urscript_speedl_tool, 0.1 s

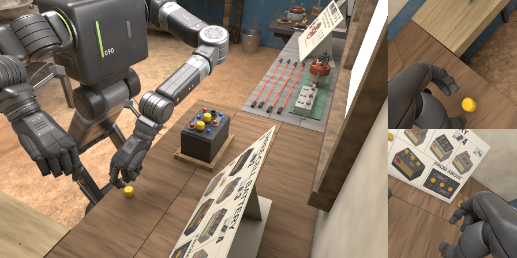R -260 434 422, 0 100 0, 81 0 -59, 20, tips 15 22 124, 15 72 126, 6 44 74, -10 41 66, -21 39 59. L -175 596 555, 0 100 1, 69 -1 73, 40, tips 15 -19 124, 24 -74 125, 6 -75 125, -10 -41 66, -21 -39 59. Base. Camera 671, 1 61 80, 100 -2 0

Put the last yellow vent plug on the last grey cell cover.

speedl(in_tool([0.003, 0.002, -0.001, 0.00, 0.00, 0.00]), a=5) # right
rq_move(201) # right
set_thumb([0.000, 0.000, 0.000]) # right
set_index([0.000, 0.000, 0.000]) # right
set_middle([0.000, 0.000, 0.000]) # right
set_ring([0.000, 0.000, 0.000]) # right
set_little([0.000, 0.000, 0.000]) # right
speedl(in_tool([-0.001, 0.002, 0.006, 0.00, -0.02, -0.04]), a=5) # left
rq_move(148) # left
set_thumb([0.000, 0.000, 0.000]) # left
set_index([0.000, 0.000, 0.000]) # left
set_middle([0.000, 0.000, 0.000]) # left
set_ring([0.000, 0.000, 0.000]) # left
set_little([0.000, 0.000, 0.000]) # left
set_base([0.000, 0.000, 0.00])
